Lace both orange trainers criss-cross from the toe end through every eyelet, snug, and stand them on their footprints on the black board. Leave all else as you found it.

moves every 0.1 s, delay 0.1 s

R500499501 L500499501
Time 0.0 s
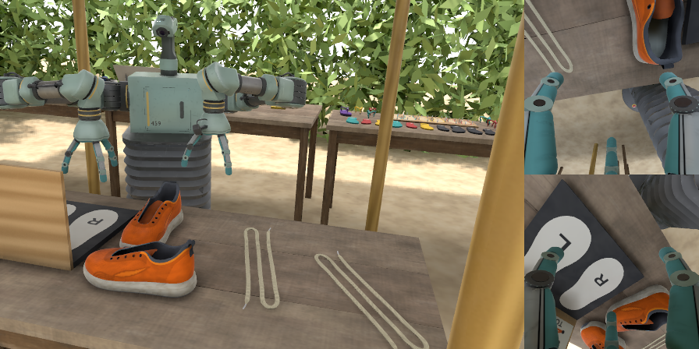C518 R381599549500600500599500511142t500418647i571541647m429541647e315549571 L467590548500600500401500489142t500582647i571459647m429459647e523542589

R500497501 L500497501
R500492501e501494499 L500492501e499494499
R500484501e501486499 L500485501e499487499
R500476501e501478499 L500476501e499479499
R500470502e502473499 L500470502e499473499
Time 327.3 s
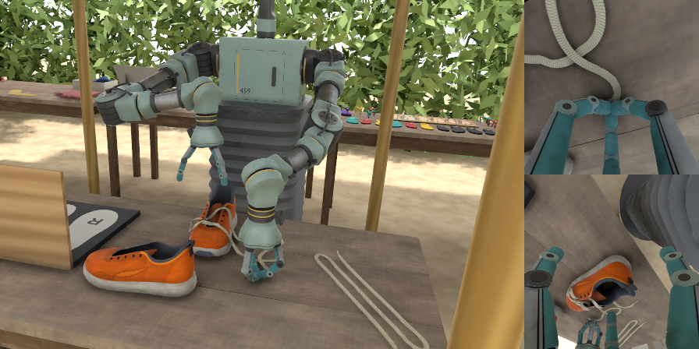C518 R464601549505600493599496515142t500418646i571541646m429541646e394555567 L502632466500600500600500492000t500506634i507496635m494496635e541557524

L501475502
L500477502
L501483502
hold
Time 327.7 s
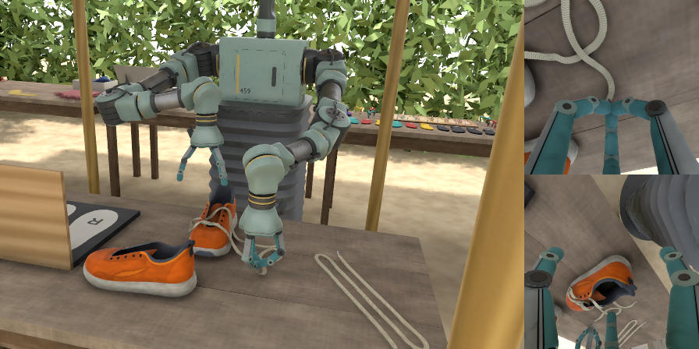C518 R464600549505600493599496515142t500418646i571541646m429541646e394555567 L502624466500600500600500493000t500506634i507496635m494496635e544555522

hold
hold
R490507485497488497500 L501483502500506500500
R480516471495479494500 L501467502500512501500
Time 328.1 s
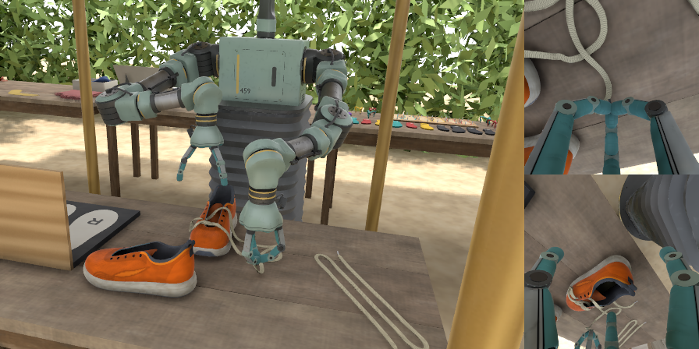C518 R464600549505600493599496515142t500418646i571541646m429541646e394555567 L502622466500600500600500493000t500506634i507496635m494496635e545554522

R478529472495479494500 L501453501500517501500
R486536485e499546534 L500450502500519500500
R496538497 L500450502500519500500
R500536500 L502451502500519500500
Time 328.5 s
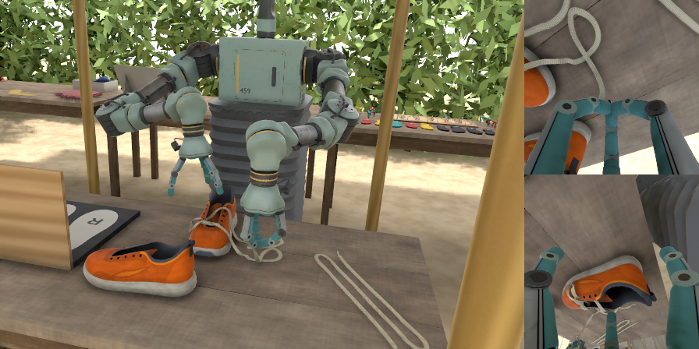C518 R458608541512599491593492535142t500418646i571541646m429541646e391567577 L502610466499600500597501477000t500506634i507496635m494496635e549549520

R501532501 L507453501500519500500
R501530501 L511456500500519500500
R501523501 L519460499500519500500
R501515501 L527464498500519500500
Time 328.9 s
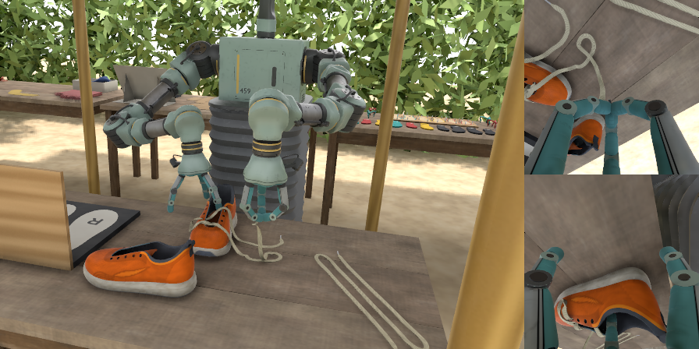C518 R458620541512599490593492536142t500418646i571541646m429541646e393577584 L503594466500600500589500455000t500506634i507496635m494496635e552541518

R501507500 L534467498500519500500
L537468497500519500500
R501501501 L538469497500519500500
L538469497500519500500
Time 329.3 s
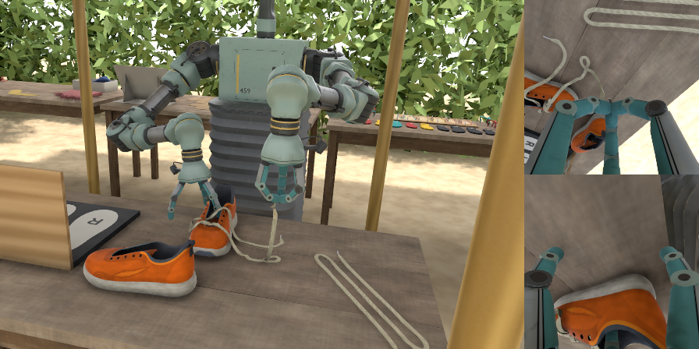C518 R458625541513599490593492536142t500418646i571541646m429541646e394580586 L513583465500600500577500437000t500506634i507495635m494496635e560536517

R500501501 L537469497500519500500
R500501501 L537469497500518500500
R500502501 L537469497500518500500
Rm499500501 L537469497500518500500
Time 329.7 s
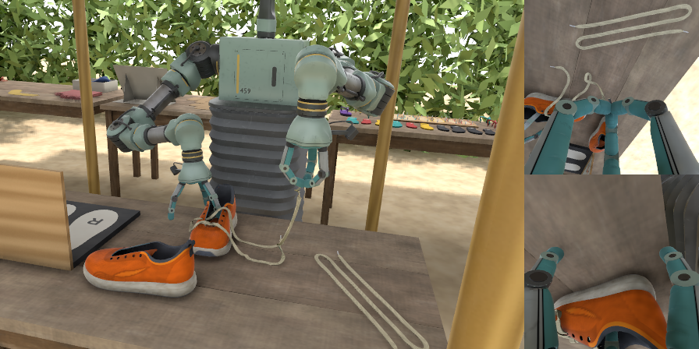C518 R458625541513599490593492536142t500418646i571541646m429541646e394581586 L525573463499600500561500421000t500506634i507495635m494496635e568531518

R500501501 L538469497500519499500
R500501500m500499501 L537469497500519499500
L537469497500519499500
L537469497500519500500e510478503
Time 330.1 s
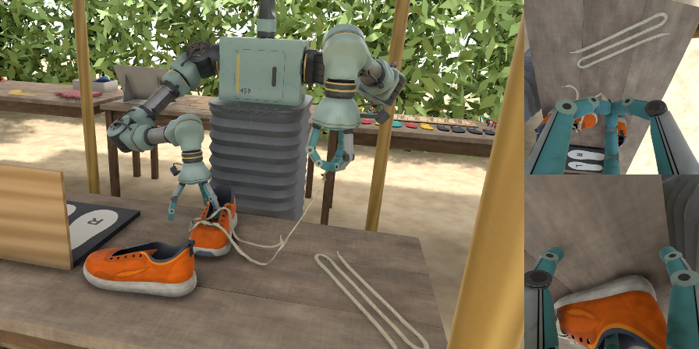C518 R458625541513599490593492536142t500418646i571541646m428541647e394581587 L538563461500600500543500410000t500506634i507495635m494496635e574525519

Rm500499500 L537469497500519500500e510475504
L537469497500519500500e509473505
L537469497500519500500e505474504
Rm500499499 L535470498500518500500e502475503
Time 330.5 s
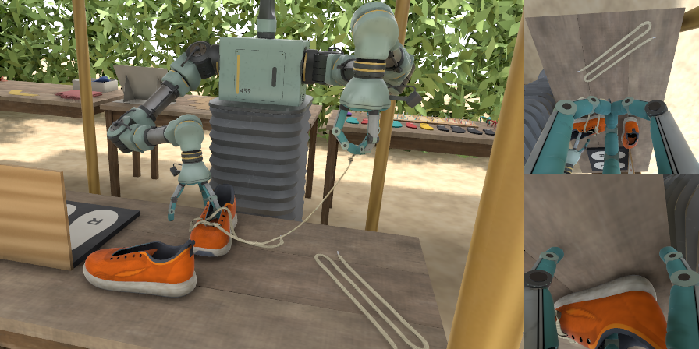C518 R458626541513599489593491536142t500418646i571541646m429541647e394581587 L551553459500600500521500402000t500506634i507495635m494496635e579517520

L525479499500512500500e499482502
Rm500498499 L513488501
hold
hold
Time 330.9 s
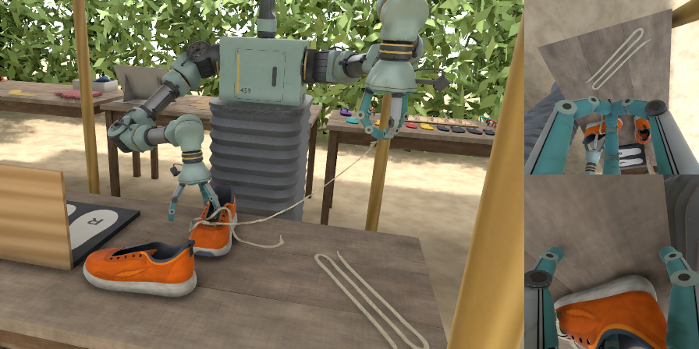C518 R458626541513599489593492536142t500418646i571541646m429541646e394581587 L560545458499600501505501400000t500506634i507495635m494496635e580510521

Rm500499501
hold
hold
Rm501498501 L499499502
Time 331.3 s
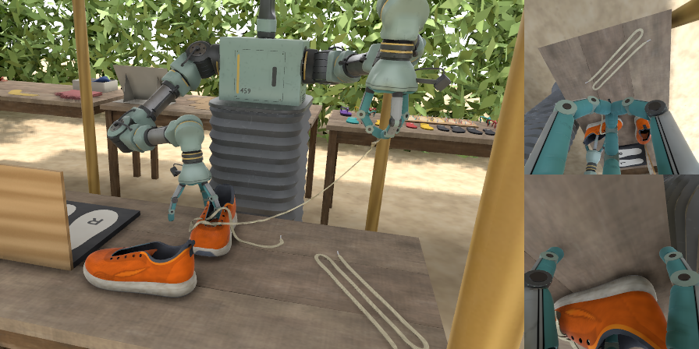C518 R458626541513599490593492536142t500418646i571541646m429541646e394581587 L560545458500600501505501400000t500506634i507495635m494496635e581510521

R500500501m501498501
L498499501
hold
Rm501498501
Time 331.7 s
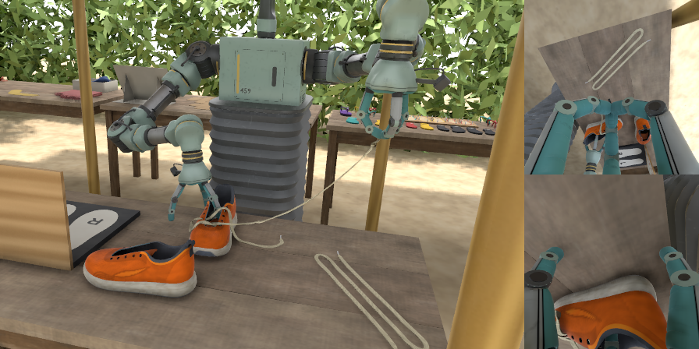C518 R458626541513599490593492536142t500418646i571541646m429541646e394581587 L560545458500600501505501400000t500506634i507495635m494496635e580510521

hold
hold
hold
hold
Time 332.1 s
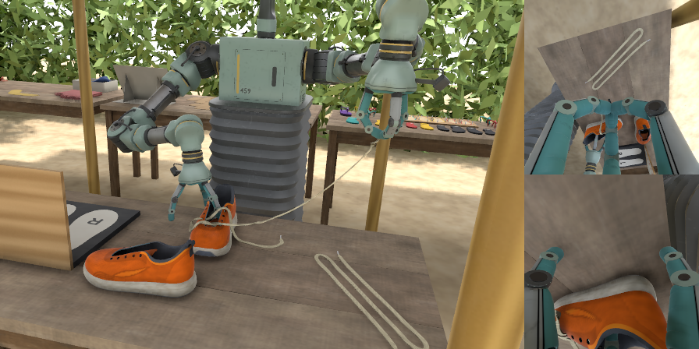C518 R458626541513599489593492536142t500418646i571541646m429541646e394581587 L560545458500600501505501400000t500506634i507495635m494496635e580510521

hold
hold
Rm501499501
hold
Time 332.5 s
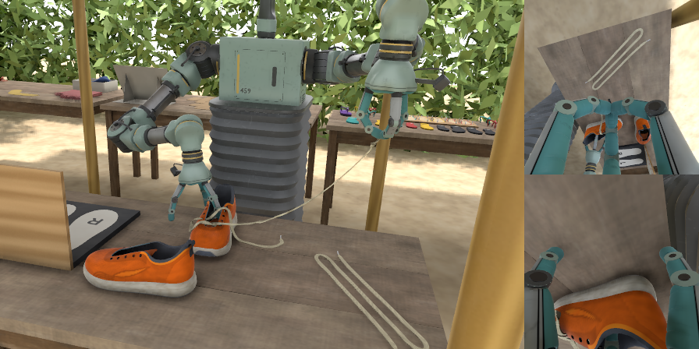C518 R458626541513599489593492536142t500418646i571541646m429541646e394581587 L560545458500600501505501400000t500506634i507495635m494496635e580510521

hold
hold
hold
hold
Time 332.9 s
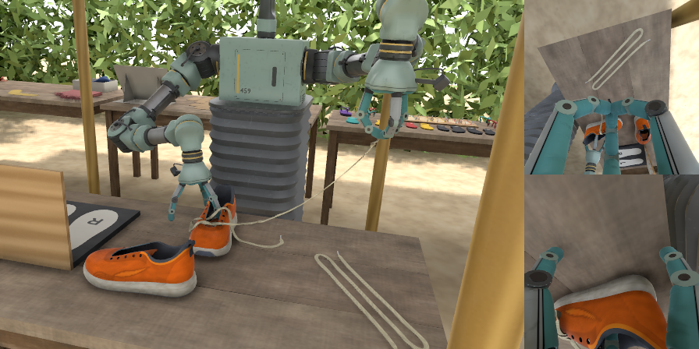C518 R458626541513599489593491536142t500418646i571541646m429541647e394581587 L560545458500600501505501400000t500506634i507495635m494496635e580510521

hold
hold
hold
hold
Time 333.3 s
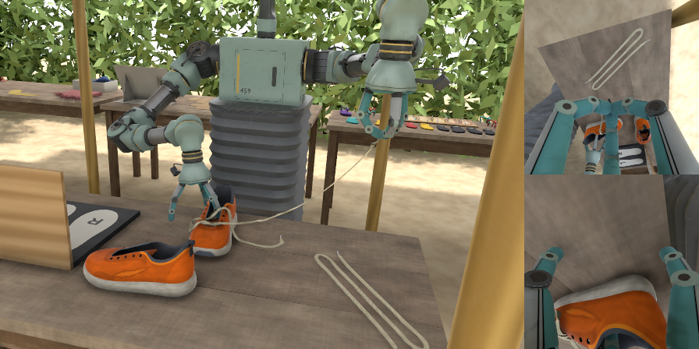C518 R458626541513599489593491536142t500418646i571541646m429541647e394581587 L560545458500600501505501400000t500506634i507495635m494496635e580510521

hold
hold
hold
hold
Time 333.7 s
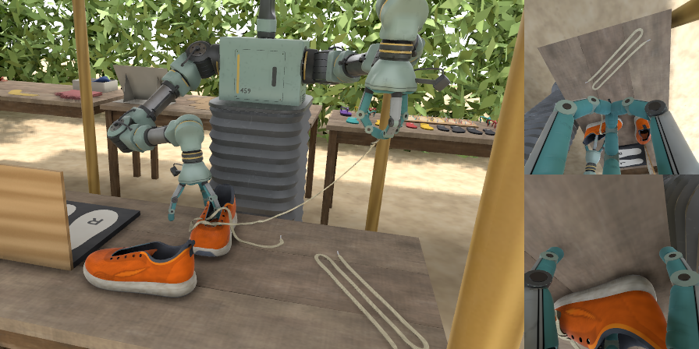C518 R458626541513599489593491536142t500418646i571541646m429541647e394581587 L560545458500600501505501400000t500506634i507495635m494496635e580510521

hold
Rm501498501
hold
hold
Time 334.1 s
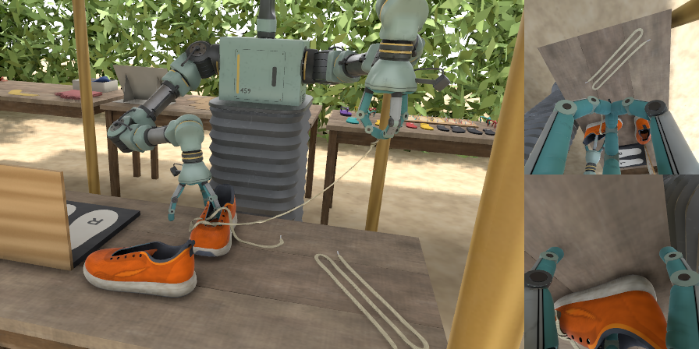C518 R458626541513599489593491536142t500418646i571541646m429541647e394581587 L560545458500600501505501400000t500506634i507495635m494496635e580510521

hold
hold
hold
hold
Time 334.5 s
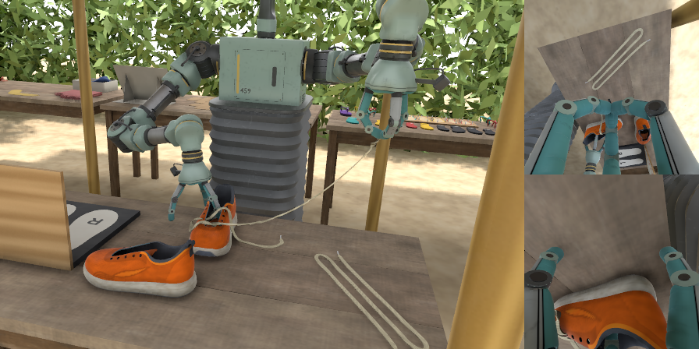C518 R458626541513599489593491536142t500418646i571541646m429541647e394581587 L560545458500600501505501400000t500506634i507495635m494496635e580510521

hold
Rm501499500
hold
hold
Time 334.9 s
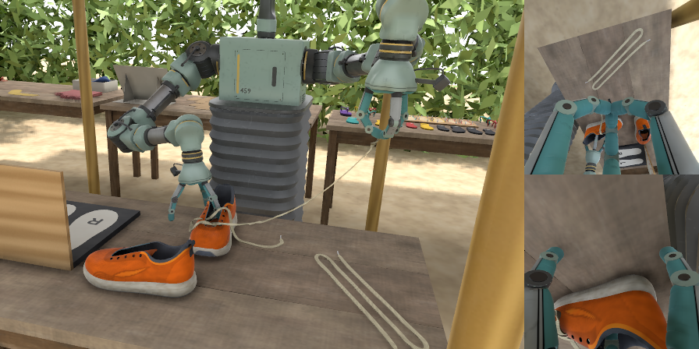C518 R458626541513599489593491536142t500418646i571541646m429541647e394581587 L560545458500600501505501400000t500506634i507495635m494496635e580510521

hold
hold
hold
Rm501498501
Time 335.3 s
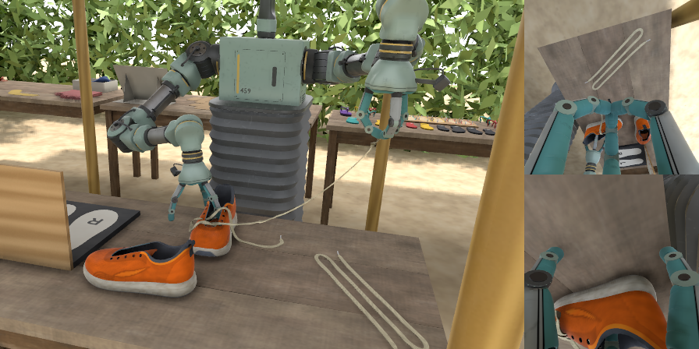C518 R458626541513599489593492536142t500418646i571541646m429541646e394581587 L560545458500600501505501400000t500506634i507495635m494496635e580510521

hold
L501497502
L503496501
L505495500
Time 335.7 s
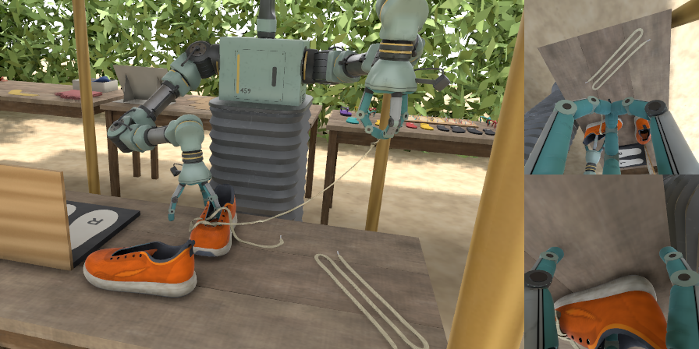C518 R458626541513599489593492536142t500418646i571541646m429541646e394581587 L560545458500600501505501400000t500506634i507495635m494496635e580510521

L505495500
L505494500
L505494500
L505494499
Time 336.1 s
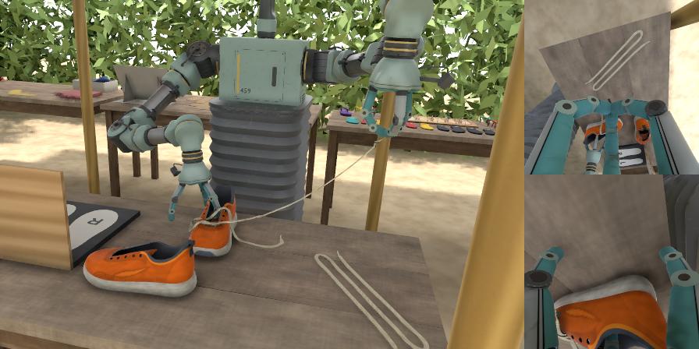C518 R458626541513599489593492536142t500418646i571541646m429541646e394581587 L562544457500600501505501400000t500506634i507495635m494496635e579509521

L504494500
L504495500
L504495501
L504495501
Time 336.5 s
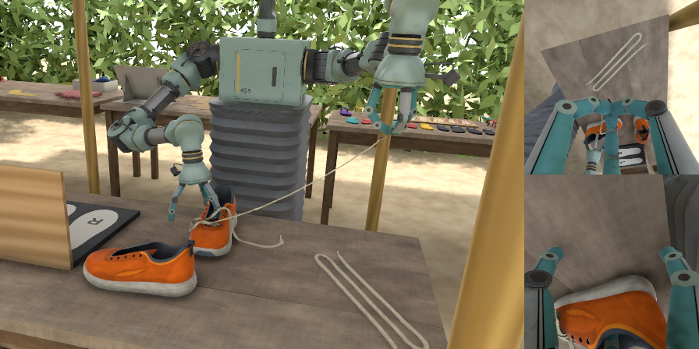C518 R458626541513599489593492536142t500418646i571541646m429541646e394581587 L563543456500600501505501400000t500506634i507495635m494496635e577508521

L504495501
L504495500
L504495500
L504495501
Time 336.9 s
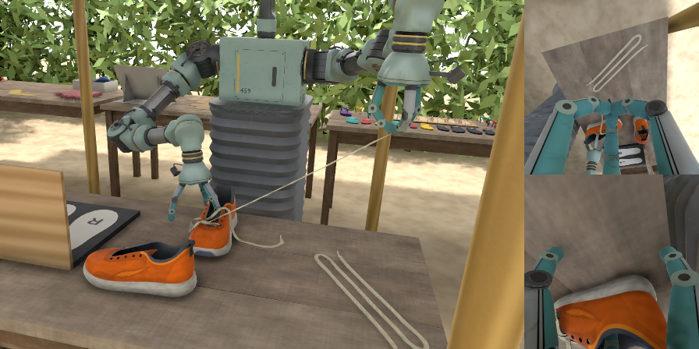C518 R458626541513599489593492536142t500418646i571541646m429541646e394581587 L565542455500600501505501400000t500506634i507495635m494496635e576506521

L504495501
hold
Rm502498501
hold
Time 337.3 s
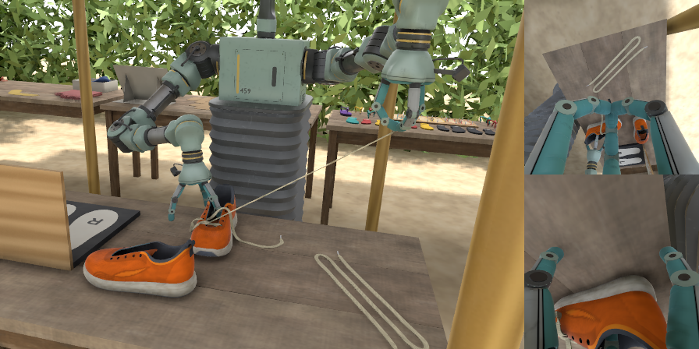C518 R458626541513599490593491536142t500418646i571541646m428541646e394581587 L566540454500600501505501400000t500506634i507495635m494496635e573505520

Rm503498502
hold
hold
L499499504500501500500
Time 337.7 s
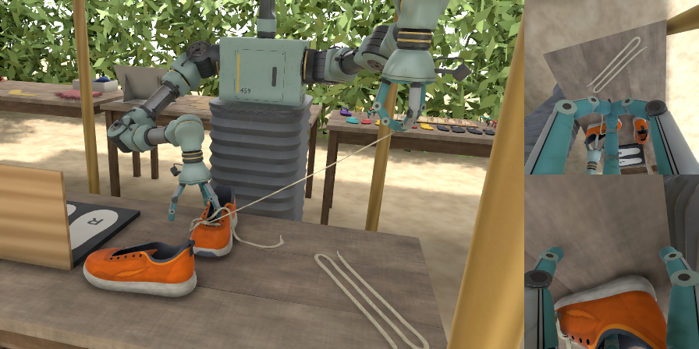C518 R458626541513599489593492536142t500418646i571541646m428541647e394581587 L566540454500600501505501400000t500506634i507495635m494496635e573505520

hold
Rm503498501
L498501504500498500500
L489512507499487500500
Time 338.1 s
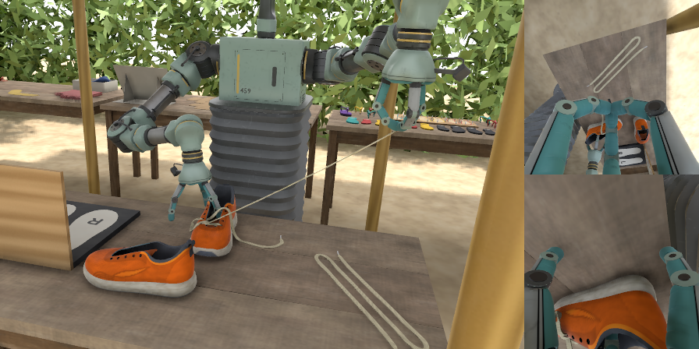C518 R458626541513599489593491536142t500418646i571541646m429541647e394581587 L566540454500600501505501400000t500506634i507495635m494496635e573505520

L479525511499475500500
L470538516498465500500
L465546518499458501500
R499496501 L461550519499455502500
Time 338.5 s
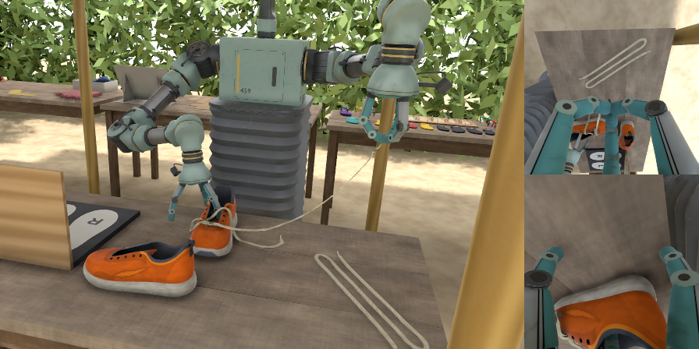C518 R458626541513599489593492536142t500418646i571541646m429541646e394581587 L559549457500600499532499405000t500506634i507495635m494496635e580511521

R499490501m503497501 L459551518499453502500
R499483501 L462550514499452502500
R499478501e498488488 L467550508499452502500
R499472502 L473549502499452502500
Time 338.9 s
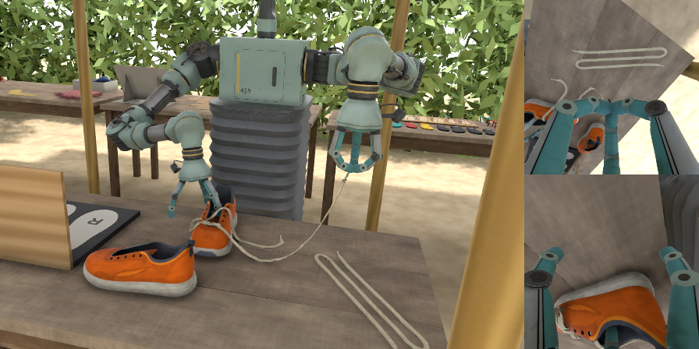C518 R458622541513599490593492536142t500418646i571541646m429541646e394579585 L547567462499600497577499436000t500506634i507495635m494496635e586520522

R499463502 L478549496498452502500
R500455501 L480547493498452502500
R500450501m502500501 L481546492498452503500
R507456509502506502500m499502500 L479544493499453503500
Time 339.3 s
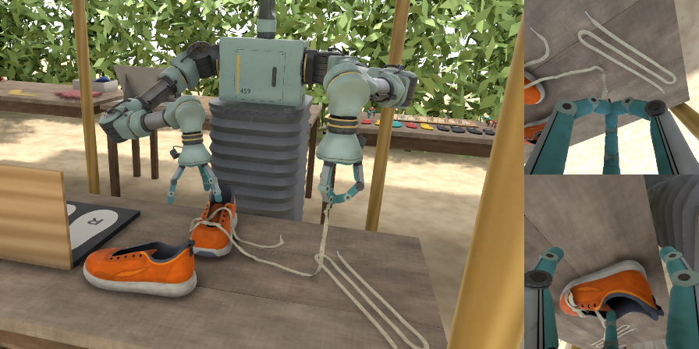C518 R458610541512599490593492536142t500418646i571541646m431539647e391572580 L539584461499600495599500487000t500506634i507495635m494496635e582527521

R517468524504517504500m498502499e509461467 L477541494498453503500
R521483530505521505500 L474539494498453503500
R516493524504516504500 L473537495498452503500
L472535498499452504500
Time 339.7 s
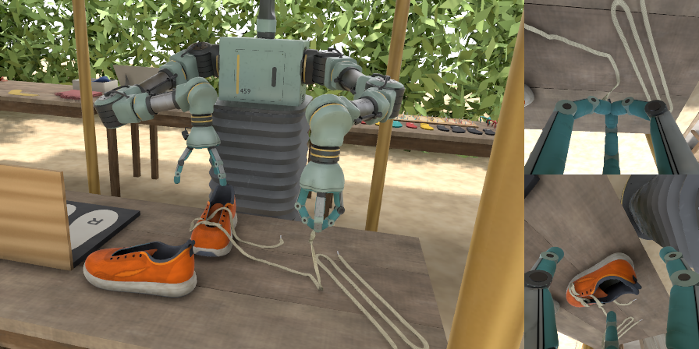C518 R463600547507599492598495519142t500418646i571541646m430540647e392558569 L531599458499600493591504541000t500506634i507495635m494496635e575534519

L470533502499452504500
L468531507498453504500
L466529511498453504500
L465528514498453505500e476512499
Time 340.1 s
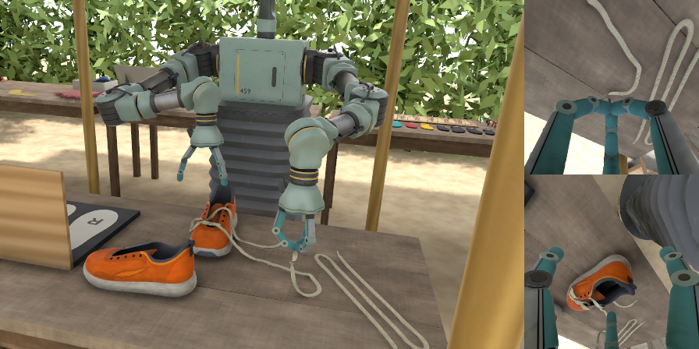C518 R464600549505600493599496516142t500418646i571541646m429541646e394556567 L521611459499600492555508583000t500506634i507495635m494496635e566540519

L465527515499452505500
L467525516499461504500
L472522515499475503500
L477519515
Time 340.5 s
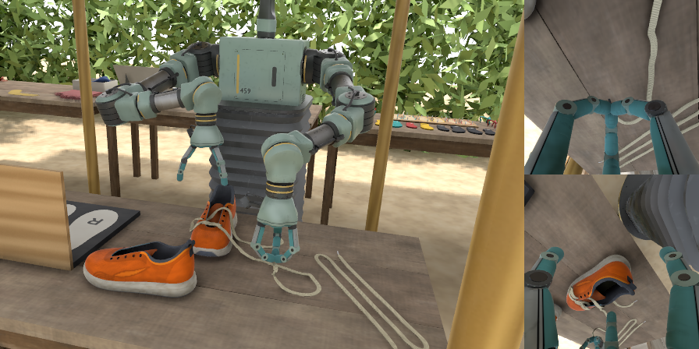C518 R464600549505600493599496516142t500418646i571541646m429541646e394556567 L509620463499599490507510599000t500506634i507496635m494496635e559543519

L479517515
L480516516500500500500
L480516516
L481513514
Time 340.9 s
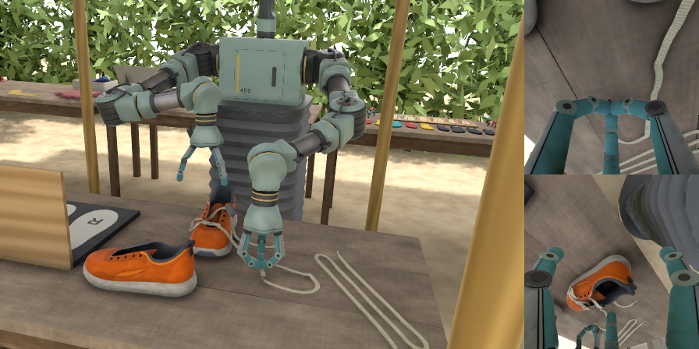C518 R464600549505600493599496516142t500418646i571541646m429541646e394556567 L502627468499599489502511599000t500506634i507496635m494496635e554547519

L482510513
L482506512
L483504512
L486503510t500495496i492505494m507505493
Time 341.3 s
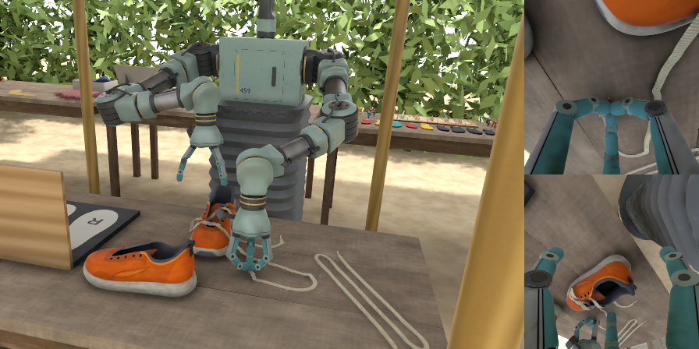C518 R464600549506600493599496516142t500418646i571541646m429541646e394556567 L496630472499599489502511599000t500506634i507496635m494496635e550550520

Lt500500497i498502496m502501495
Lt500507499i504498498m495498497
Lt500509499i506497498m493496498
Lt500508500
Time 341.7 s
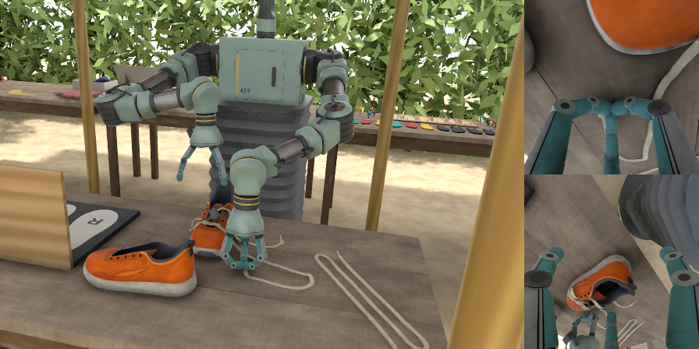C518 R464600549506600493599496516142t500418646i571541646m429541646e394556567 L493631474499599489502511599003t500510633i509495633m492495633e548551521

hold
Lt500501499
hold
Lt500499500
hold
L505487499
L514466494
